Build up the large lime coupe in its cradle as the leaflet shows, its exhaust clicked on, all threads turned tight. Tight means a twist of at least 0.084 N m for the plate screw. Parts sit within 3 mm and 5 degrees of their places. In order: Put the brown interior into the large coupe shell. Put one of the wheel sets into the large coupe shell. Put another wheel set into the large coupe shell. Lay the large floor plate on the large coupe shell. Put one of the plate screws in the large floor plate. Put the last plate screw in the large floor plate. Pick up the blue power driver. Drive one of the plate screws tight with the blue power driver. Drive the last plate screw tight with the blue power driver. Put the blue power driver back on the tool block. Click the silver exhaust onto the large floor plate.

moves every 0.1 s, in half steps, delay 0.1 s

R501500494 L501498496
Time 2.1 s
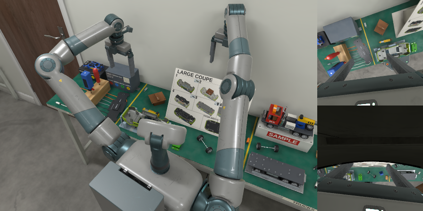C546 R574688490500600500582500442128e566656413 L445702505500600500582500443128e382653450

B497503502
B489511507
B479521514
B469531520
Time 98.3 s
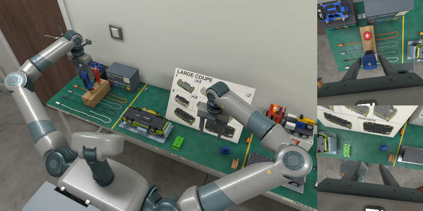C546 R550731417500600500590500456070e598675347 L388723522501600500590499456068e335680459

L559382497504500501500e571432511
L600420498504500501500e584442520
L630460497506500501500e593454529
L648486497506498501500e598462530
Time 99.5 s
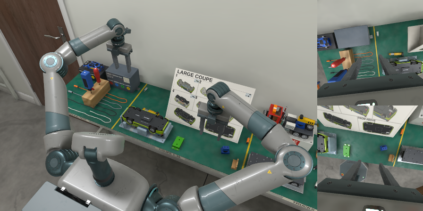C546 R551731417500600500590500456070e598676347 L445717526500600507590503457068e376666471

L610594546506498499500
L610596548
L598600548506500499500
L576608547
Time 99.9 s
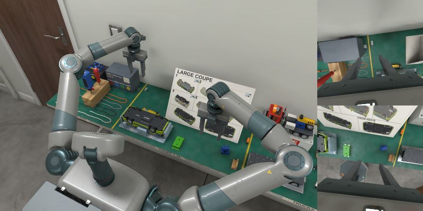C546 R551731417500600500590500456070e598676347 L463732534500600509591504458068e393672476

L544614543504500499500e557566523
L512616538e529564521
L495606530
L491592521
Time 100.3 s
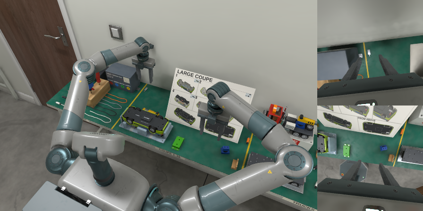C546 R551731417500600500590500456070e598676347 L470753542500599511591505458068e404685481

L494566511
hold
L498514500
hold
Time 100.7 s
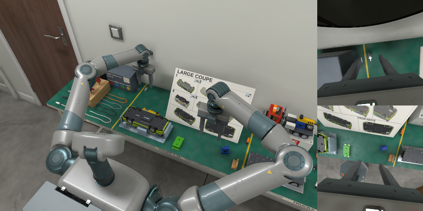C546 R551731417500600500590500456070e598676347 L470762544500599511591505458068e403689482

hold
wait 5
L496498499
hold
hold
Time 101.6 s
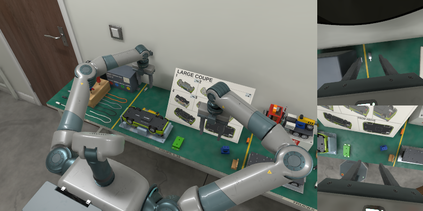C546 R551731417500600500590500456070e598676347 L470762544500599511591505458068e403690482

hold
hold
L498520500500502500462
L498542502500504500500
L497556504
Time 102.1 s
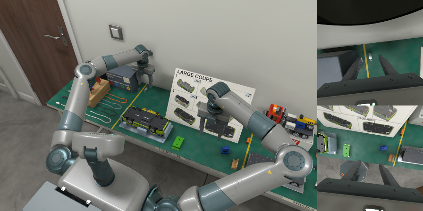C546 R551731417500600500590500456070e598676347 L470763544500599511591505458038e403691483

L497552504e507526505
L500534502e508518503
hold
hold
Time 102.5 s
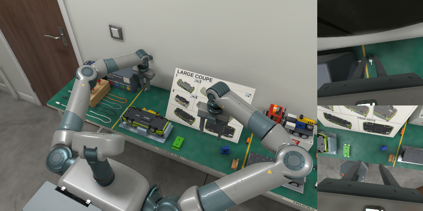C546 R551731417500600500590500456070e598675347 L470771544500599511590505457030e403694483

hold
L498498500
hold
L498498500500500498470
hold
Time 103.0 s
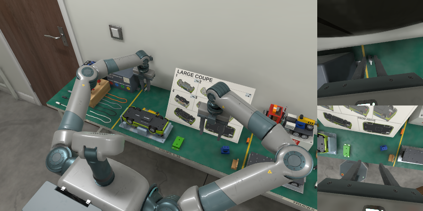C546 R551731417500600500590500456070e598675347 L470771545500599511590505457030e403694483

L498498498
hold
hold
hold
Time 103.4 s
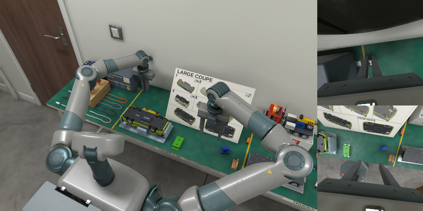C546 R551731417500600500590500456070e598675347 L470772545501599511590504457013e403694484

L498474498500498500500
L499450492500496500500
L505422466500484500500
L510408437500472500500e495438483
L515400409498458500500e490424476
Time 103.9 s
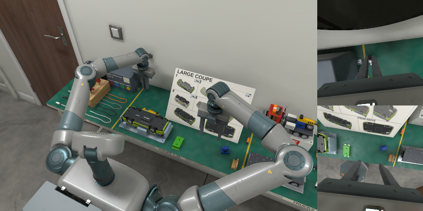C546 R551731417500600500590500456070e598675347 L470764542501599511592504461013e401688482

L517400391498448500500e492422472
L520410378496442497500e493420468
L523424370498436498500
L524446360498432498500
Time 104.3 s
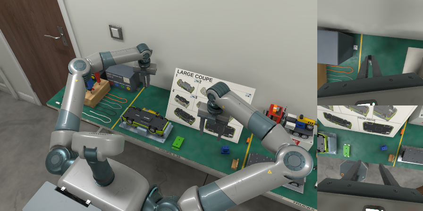C546 R551731417500600500590500456070e598676347 L473750528499599511599503484013e399678478

L526468352498430498500
L526484348498428498500e515444468
L527494346498426498500e523444467
L525498346498426498500e532442463
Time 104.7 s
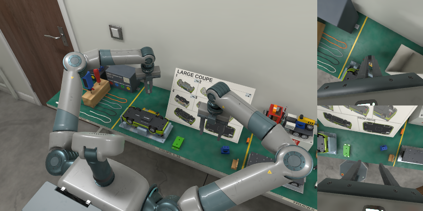C546 R551731417500600500590500456070e598676347 L478743502495599510596502527013e400664471

L527500344498426498500
L525500344500424498500
L527498344500424498500
L526498348500426498500e556444444
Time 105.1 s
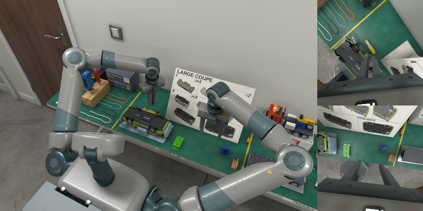C546 R551731417500600500590500456070e598675347 L483743478493599509577500564013e406654464

L525502356498430498500e558448442
L518514387498446498500
L512526425498462500500
L504524462
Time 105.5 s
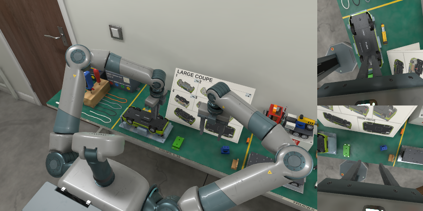C546 R551731417500600500590500456070e598676347 L487744456491599506550499587013e414647456

L501516484
hold
hold
hold
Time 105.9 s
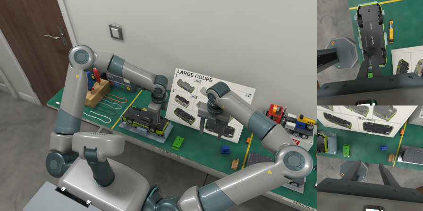C546 R551731417500600500590500456070e597676347 L488747453490599505544500590013e416647456

hold
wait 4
L498498502
hold
hold
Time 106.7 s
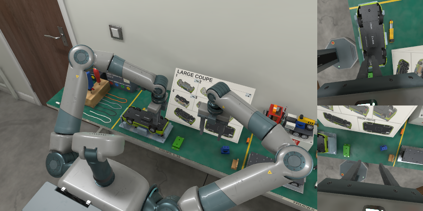C546 R551731417500600500590500456070e598676347 L488747453490599505544500590013e416647456

hold
hold
L512508486
L526520476
L528528476
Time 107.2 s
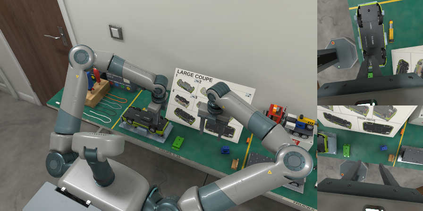C546 R551731417500600500590500456070e598676347 L489748452490599505544500590013e418647455

L519530485
L507522493
hold
hold
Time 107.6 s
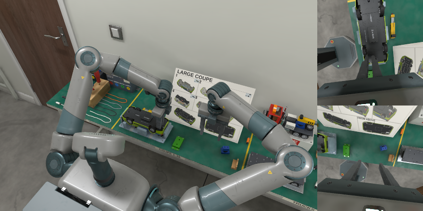C546 R551731417500600500590500456070e598676347 L492752450490599505544500590013e422649456

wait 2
L498500500
L498506500
L498512500
L498516500
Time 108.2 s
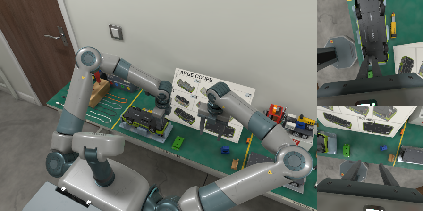C546 R551731417500600500590500456070e597676347 L492753450490599505544500590013e422649456

L498520500
hold
L498520500
hold
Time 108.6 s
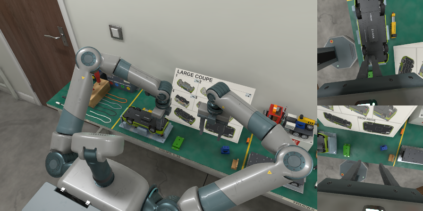C546 R550731417500600500590500456070e598676347 L492753450490599505544500590013e423650456

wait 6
L498504500
L498508500
L498504498
L498500498
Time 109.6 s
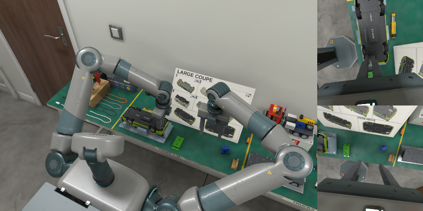C546 R551731417500600500590500456070e598676348 L492753450490599505544500590013e423650456

L498498498
hold
hold
hold
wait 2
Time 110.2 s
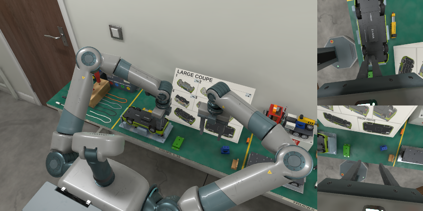C546 R551731417500600500590500456070e597676347 L492753450490599504545500590013e422650456

L498496500
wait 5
L498496498500500498510
L498496498500500498504
L496486497
L496472499
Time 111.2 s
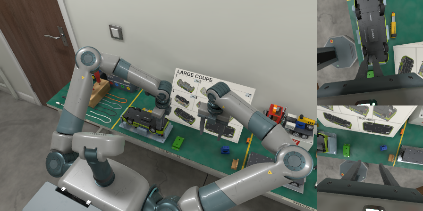C546 R551731417500600500590500456070e597676347 L492752450491599504544500590017e422649456

L496456499
L498448500
L498456500
L498472500
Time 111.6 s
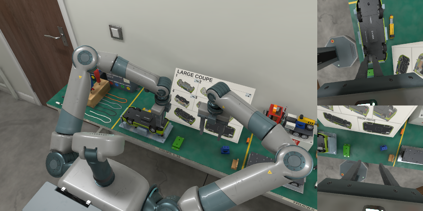C546 R551731417500600500590500456070e597676347 L492745450491599505545500590017e419647455

hold
hold
hold
L483478503500504500540
L466458511500510500540
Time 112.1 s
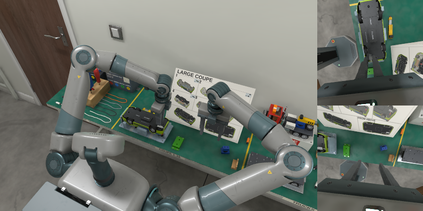C546 R551731417500600500590500456070e597676347 L492744450491599504544500590017e419647454

L429442527498522498540e409488512
L396438540495534493540e367498523
L370436550493542493540
L362438553493546493540
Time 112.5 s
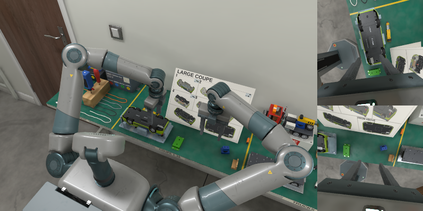C546 R551731417500600500590500456070e597676347 L481735454493600504556500583098e400645457

L360438552493546493500
L364440551495546493500
L384448544495540495500e365540507
L407460534496532497500e401532500
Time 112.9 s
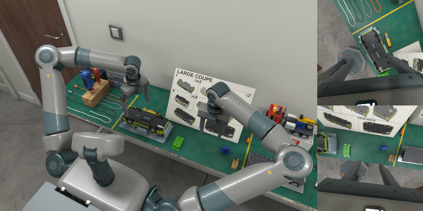C546 R551731417500600500590500456070e598676347 L462726462499600502573500568128e378650459

L442474521
hold
hold
hold
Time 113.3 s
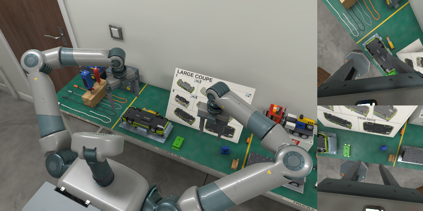C546 R550731417500600500590500456070e598676347 L450721466501600500582499558128e365654459

L498498498500500500500
hold
hold
hold
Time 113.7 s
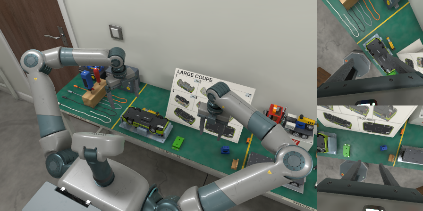C546 R551731417500600500590500456070e598676347 L450721467500600500582500557128e365654459

hold
hold
hold
hold
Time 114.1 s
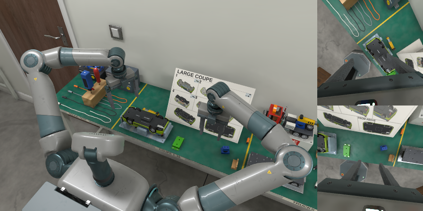C546 R551731417500600500590500456070e597676347 L450721466500600500582500557128e365654459

hold
hold
hold
hold
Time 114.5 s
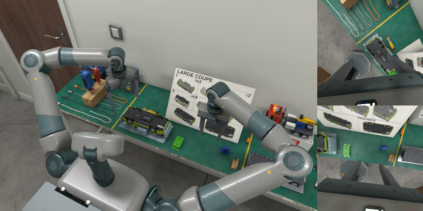C546 R551731417500600500590500456070e597676347 L450721466500600500582500557128e365654459

done
